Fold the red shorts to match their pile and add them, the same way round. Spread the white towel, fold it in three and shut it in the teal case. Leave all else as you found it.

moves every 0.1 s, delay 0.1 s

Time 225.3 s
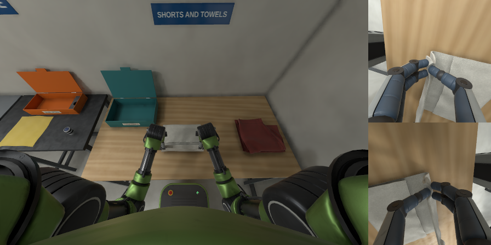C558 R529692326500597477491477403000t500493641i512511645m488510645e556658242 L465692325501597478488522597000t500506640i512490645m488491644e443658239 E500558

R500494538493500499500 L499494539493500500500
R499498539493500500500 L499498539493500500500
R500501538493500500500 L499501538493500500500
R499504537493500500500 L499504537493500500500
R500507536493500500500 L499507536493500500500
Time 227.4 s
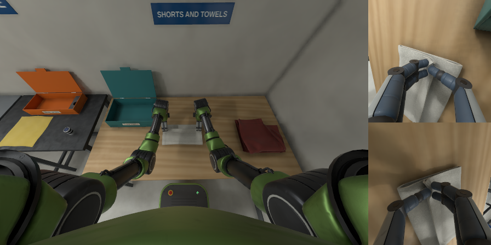C559 R528706362501589455491455411000t500494641i512511645m488511645e545646288 L464706361501589455488545588000t500506640i512490645m488491645e452648285 E500558

R500499499502498501500i500481491 L500500500502502499500
R500500500504497502500t500512494i500486494m500486494 L500500500504503498500t500489495i500513494m500512495
R500499500507497502500t500499501i500497499m500497499 L500499500507503498500t500502502i500502499m500501500
R500499500508498501500t500488504i500506501m500506501 L501498499508502499500t500512505i500493501m500492502
R500498498509499500500t500484504i500510501m500510501 L501498498509501500500t500516505i500489502m500489502
R499498498509500500500t500486504i500508502m500508502 L501498498509500500500t500514504i500491501m500491501
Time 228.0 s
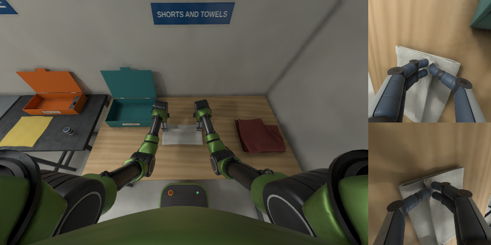C559 R528706363501592460494460409003t500491642i512511645m488511645e546648284 L464706362501592460491540591002t500509642i512489645m488489646e451649282 E500558

R500498498510500500500t500490501i500509501m500509501 L500498499510500500500t500510501i500491500m500491500
R500498499511500500500t500496500i500505500m500505500 L500498499511500500500t500503500i500496500m500496500
R500498499512500500500t500495500i500506500m500506500 L500498499512500500500t500505499i500494500m500494500
R500498499513500500500t500497500 L500498498513500500500
R500499498513500501500t500495500i500506500m500506500 L500499498513500501500t500506500i500493500m500493500
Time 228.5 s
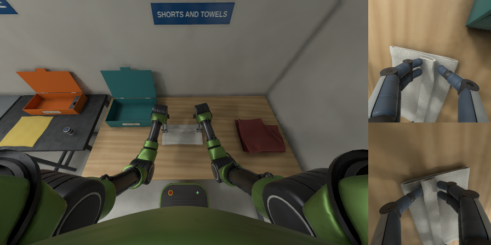C559 R528705363501596473495474404031t500475646i512523647m488523647e547651277 L464705362501596473491526596029t500524646i512478646m488478647e450652275 E500558

R500499497512500501500t500497500i500504500m500504500 L500499497512500501500i500496500m500496500
R500499498511500500500t500494500i500506500m500506500 L500499498511500500500t500506500i500494500m500494500
R500499498510500500500t500497500i500503500m500503500 L500499498510500500500t500504500
R500499498509500500500t500493500i500506500m500507500 L500499498509500500500t500506500i500494500m500494500
R500499498508500500500t500497500i500503500m500504500 L500499498508500500500t500504500i500496500m500496500
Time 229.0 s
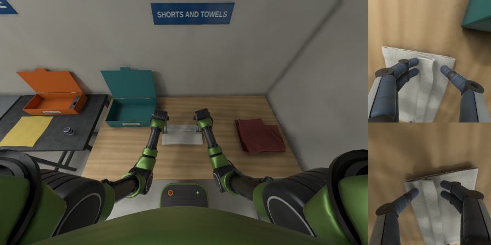C558 R528705363501599489495490401044t500469646i512530647m488530647e549654268 L464705362500599490491510599045t500532645i512470646m488470647e449655266 E500558

R500499498507500500500t500493500i500507500m500507500 L500499498507500500500t500507500i500493500m500493500
R500499499506499500500t500497500i500504500m500503500 L500500499506500500500t500504500i500496500m500496500
R500500499t500493500i500507500m500507500 L500500499505500500500t500506500i500493500m500493500
R500501499503500500500
Ri500504500 L500500499
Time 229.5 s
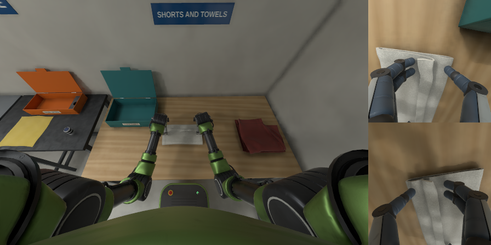C558 R528705363500600499495499400058t500462646i512537647m488537647e550656263 L464705362500600499491501600059t500539645i512463646m488463647e448656261 E500558

hold
Lt500501500
Rt500497500i500504500m500503500 Lt500504500i500497500m500497500
L500500499
R500500499m500503500
hold
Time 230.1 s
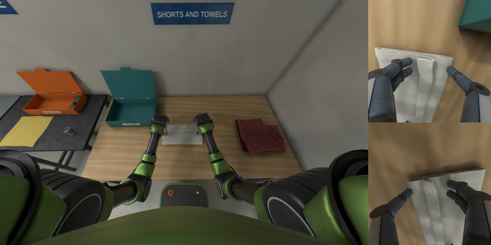C558 R528705363500600500495500400069t500456646i512543647m488542647e550656262 L464705362500600500491500600069t500544645i512457646m488457647e448656260 E500558

Rt500499500 L500500499
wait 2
R499501502 L501501502
R498502505 L503502506
R496502510 L505502510
R494501513 L507501514
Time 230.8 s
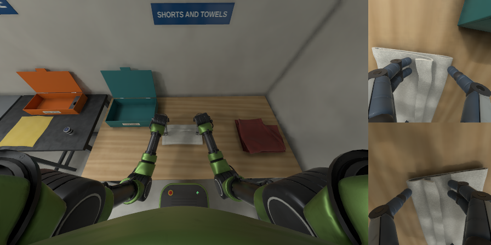C558 R527706364500600500495500400072t500455646i512544647m488544647e550656263 L465706363500600500491500600071t500545645i512457646m488457647e448656261 E500558

R492500516 L508500516
R491499517 L508499518
R492498518 L508498519
R492498519 L508498519
R493497519 L507497519
